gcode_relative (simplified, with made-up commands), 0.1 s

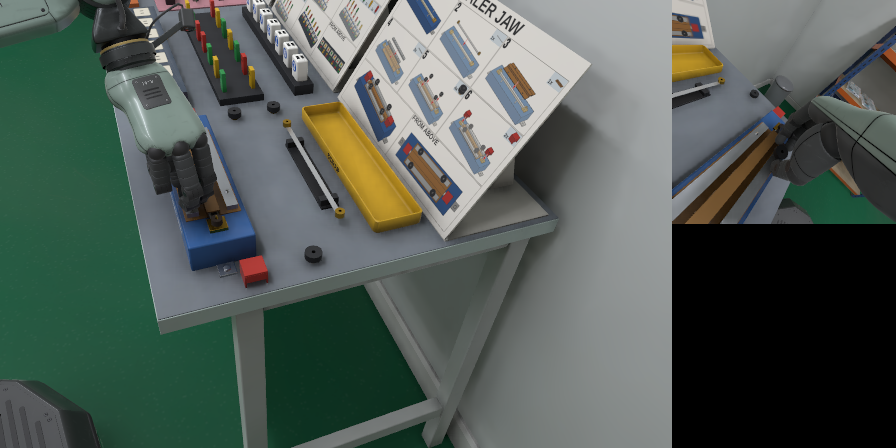R 528 -102 877, 1 0 -100, 8 -100 0, 26, tips 19 33 149, 31 79 150, 8 78 150, -13 49 80. Base. Camera 375 -690 1361, 42 61 -68, 86 -51 7

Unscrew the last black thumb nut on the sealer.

G91 G1 X0.7 Y-0.3 Z0.1 A-0.1 B0.1 C-9.0 S22.3
M100 (thumb) 0.9 4.0 0.0
M100 (index) 0.0 -3.1 0.0
M100 (middle) 0.0 -3.1 0.7
